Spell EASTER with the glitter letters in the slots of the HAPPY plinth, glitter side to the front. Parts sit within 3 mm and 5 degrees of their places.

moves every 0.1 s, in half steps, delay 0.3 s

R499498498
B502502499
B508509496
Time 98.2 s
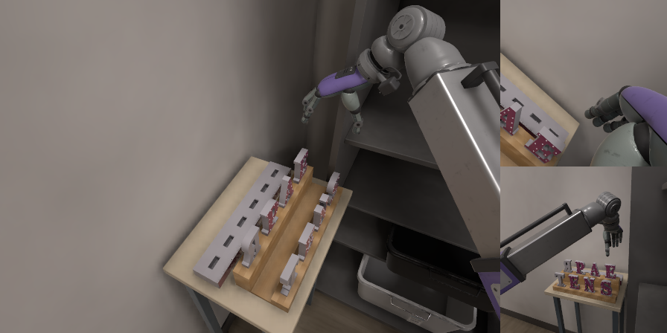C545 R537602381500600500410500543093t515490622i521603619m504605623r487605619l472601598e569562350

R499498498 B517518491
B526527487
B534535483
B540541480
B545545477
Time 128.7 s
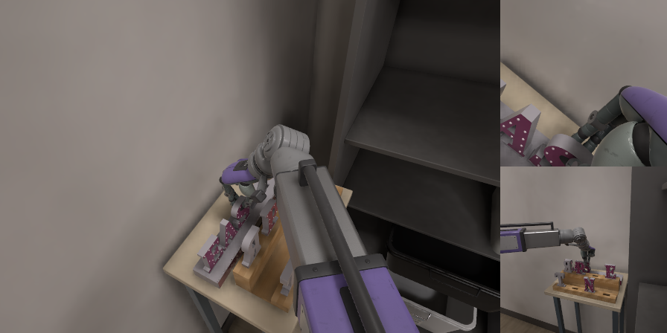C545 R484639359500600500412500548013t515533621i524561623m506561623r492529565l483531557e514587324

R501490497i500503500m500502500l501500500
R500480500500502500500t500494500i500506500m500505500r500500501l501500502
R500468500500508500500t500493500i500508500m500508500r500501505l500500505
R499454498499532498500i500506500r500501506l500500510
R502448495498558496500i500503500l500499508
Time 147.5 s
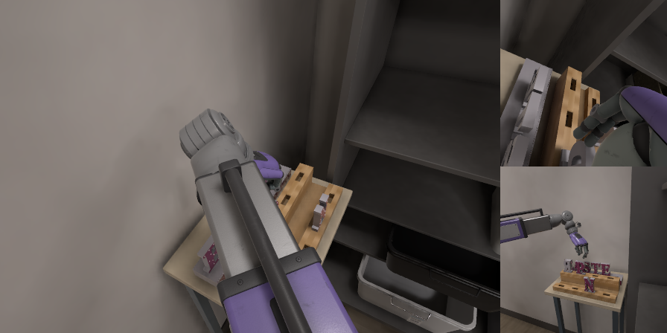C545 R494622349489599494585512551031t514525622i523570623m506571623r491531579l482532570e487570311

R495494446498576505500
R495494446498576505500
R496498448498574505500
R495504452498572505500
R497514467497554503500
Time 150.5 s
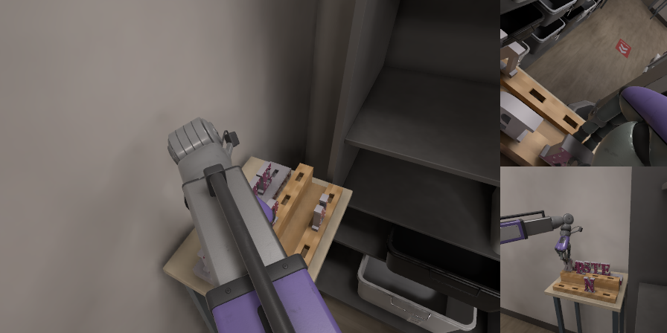C545 R492626330484598509586519452012t515535621i523562622m506562622r492529568l484531559e484574312

R510418530499422498500
R516424543501422497500
R519438557502422499500
R523456571502420499500
R525476581502422499500
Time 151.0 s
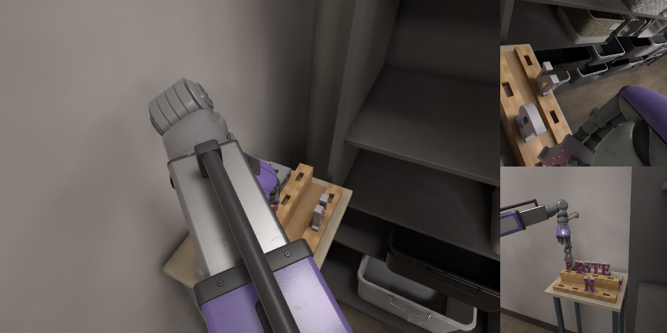C545 R493606334482598498598518505012t515535621i523562622m506562622r492528565l484530557e484558307

R527492584502422499500
R529504585503422501500
R528514584504422500500
R528522584504422500500
R528526582504422500500
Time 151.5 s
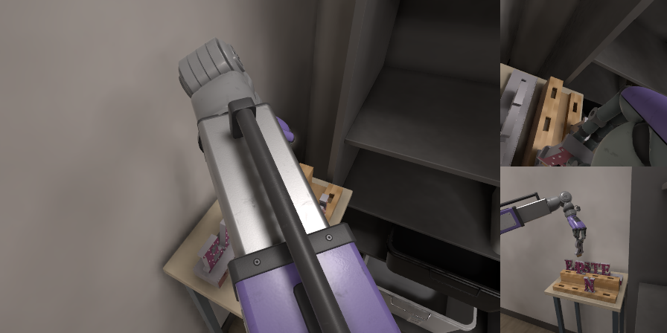C545 R500599354488598486570518569012t515535621i523562622m506562622r492528565l484530557e496550315

R528528584503422501500
R528526582503422501500
R526528582503422501500
R525528581503422503500
R522534578503422503500
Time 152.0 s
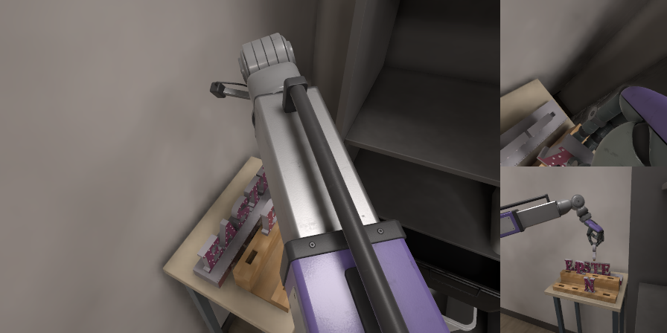C545 R506604372497598483520518596012t515535621i523562622m506562622r492528565l484530557e507554326

R517546571503422503500
R506560562503422501500
R497572549501422502500
R487576536501424502500
R482574520502428504500
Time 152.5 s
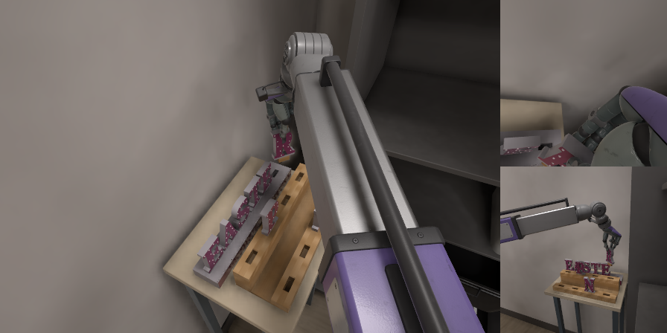C545 R511613390508599486457516589012t515535621i523562622m506562622r492528565l484530557e522561347

R481564512502444504500
R485550506501468502500
R491532504500488500500
R496512500
hold
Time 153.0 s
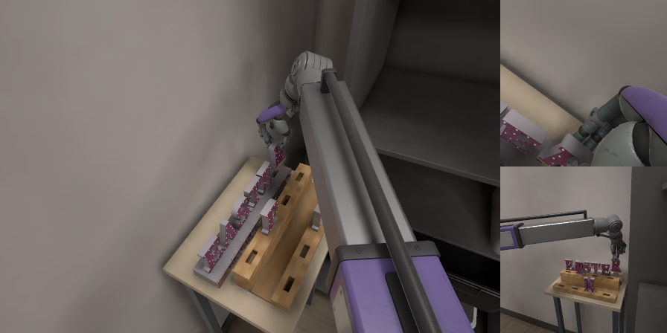C545 R507631398513599492415515550012t515535621i523562622m506562622r492528565l484530557e527578366

R499498498
Rt500510497i500494499m499493498r500501498
R499498498501500502500
R498500496
R498504496502500504500t501511496i499494499
R498508496
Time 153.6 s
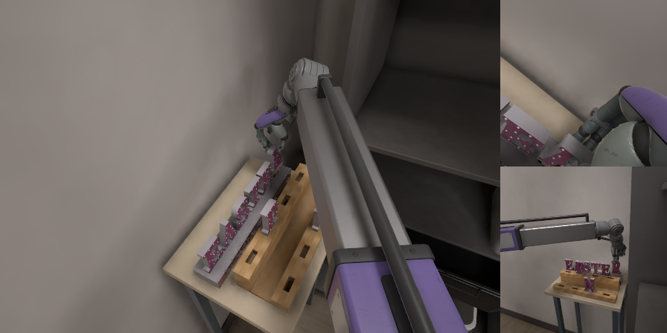C545 R507633398513599493414515549012t515535621i524562622m506562622r492529565l484531556e526579366

R501510497
R501510497t501512496i499493498m500492497r499500498
R501510497
R499510498
R499510498
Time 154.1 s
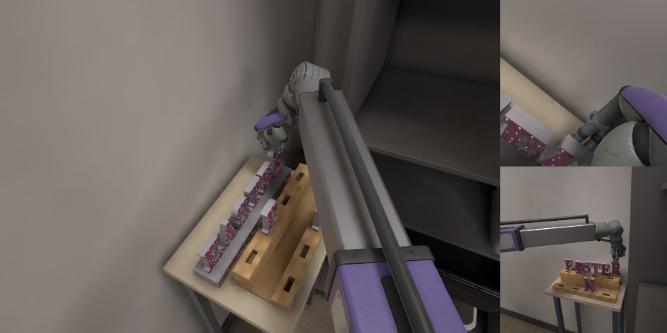C545 R507635398511599493414513549012t515535621i524561623m506562623r492529565l483530556e527581365

R499510498
R501510497
R501508497
hold
hold
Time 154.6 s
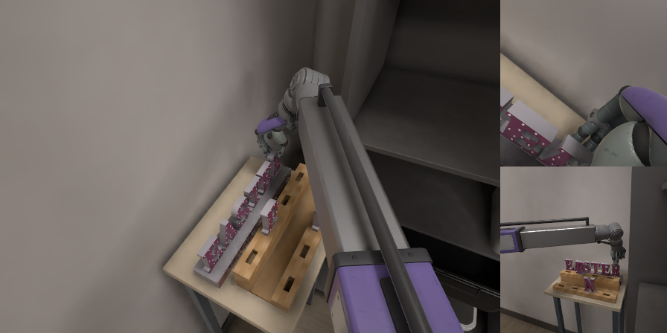C545 R507638398511599493414513549012t514535621i524561622m506561623r492529564l483530556e527584365

R500500500i499494499l500500501
Rt501506499i500497500m500496499r500500499
R500498500t500499500i500500499m500501500r500500501l501500500
Ri500501500r501500500l501500500
Rm500501500r500500499
R501496497t500500499i500502500m500501500r500500499
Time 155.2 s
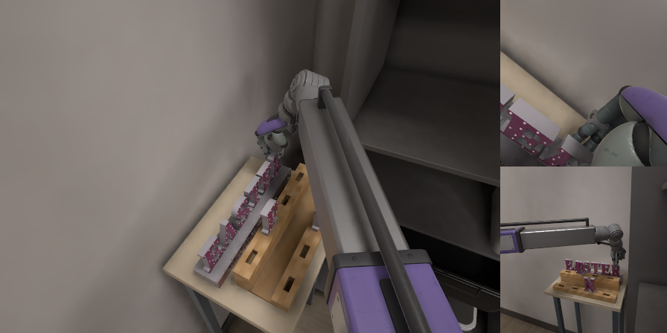C545 R507639398511599493414513549012t515534621i524561623m506561623r492529564l483530556e527585365

R501490497t500499500i500503500m500502500
R499482498t500494500i500506500m500506500r499500501l500500502
R499470498t500493500i500507500m500507500r499500505l500500505
R500446494r499502509l499501510
R501422487t500496500l499501507
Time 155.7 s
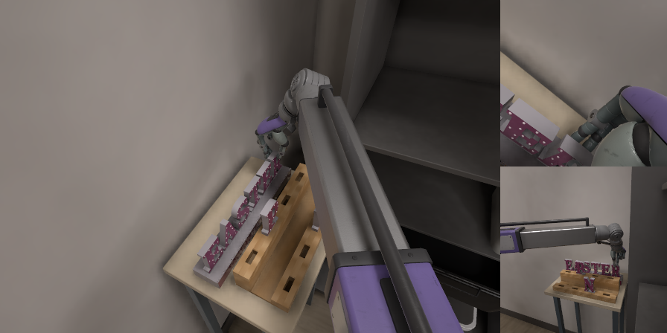C545 R507638398512599493414513549019t515531621i524565623m506565623r492529565l483530556e527583365

R503416466r500501505l500501505
R507424445r500501503l500501502
R509440429r500501504l500501506
R509456427
R506472441
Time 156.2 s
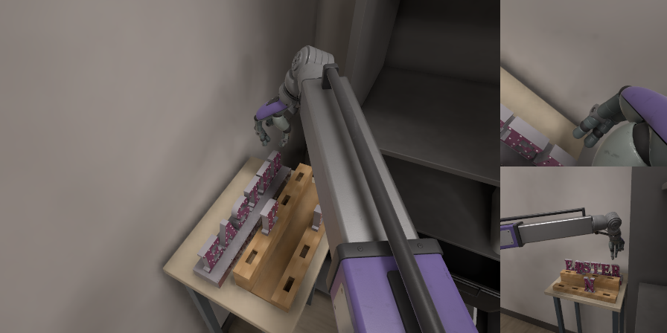C545 R507624394512599493414513550031t515525621i524570623m506570623r491530574l482531565e527573363

R504484462
R501494482
hold
R499498498
hold
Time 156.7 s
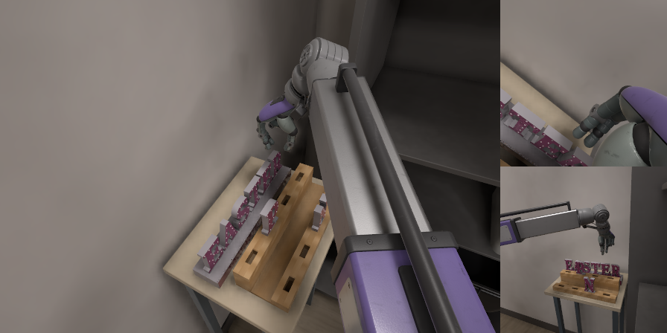C545 R509615381512599494414513550031t515524621i524570623m506570623r491531578l482532570e529565349

hold
hold
hold
hold
hold
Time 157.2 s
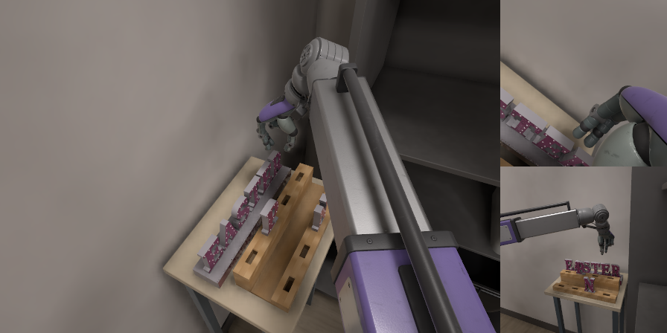C545 R509615380512599493414513549031t515524621i524570623m506570623r491531578l482532570e529564348

hold
hold
hold
hold
hold
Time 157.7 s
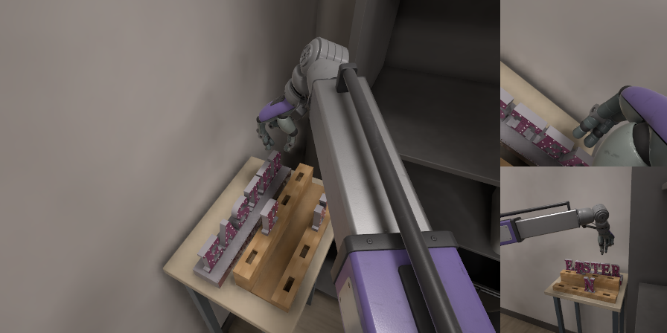C545 R509615380512599493414513549031t515524621i524570623m506570623r491531578l482532570e529564348

done
